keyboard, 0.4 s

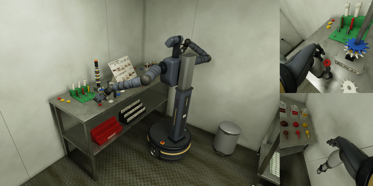R 543 529 2095, 0 100 0, -11 0 99, 96, tips 15 -12 123, 21 106 124, 4 106 125, -13 107 122, -28 104 102. L -353 772 1321, -9 91 41, 98 0 22, 31, tips 16 -15 107, 16 -78 107, 6 -44 74, -10 -41 66, -22 -39 59. Base. Camera 1613, 1 46 89, 100 -2 0

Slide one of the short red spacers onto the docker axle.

L> a4 f21 s2 x8 thumb 0 -5 0 index 0 5 -1
